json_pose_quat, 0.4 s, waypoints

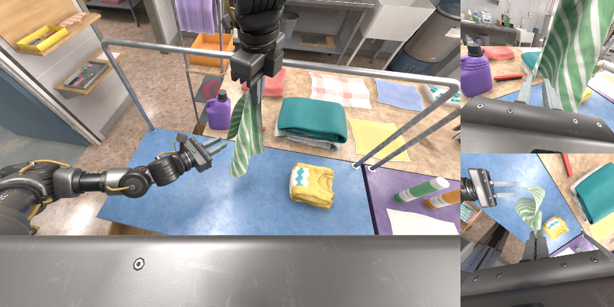R 451 -64 1346, 3 -12 -99, 77 -64 10, 2. L 474 34 1126, 61 -78 -17, -79 -62 0, 21. Base. Head 0 58. Camera 119 0 1625, 53 0 -85, 0 -100 0
{"right": {"position": [0.451, -0.064, 1.346], "rotation": [0.061, 0.904, 0.422, -0.009], "gripper": 0.002}, "left": {"position": [0.474, 0.034, 1.126], "rotation": [0.283, 0.688, -0.335, 0.578], "gripper": 0.021}, "base": [0.000, 0.000, 0.000], "head": [-0.001, 1.013]}

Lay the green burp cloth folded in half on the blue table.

{"right": {"gripper": 0.003}, "left": {"position": [0.502, 0.001, 1.119]}}
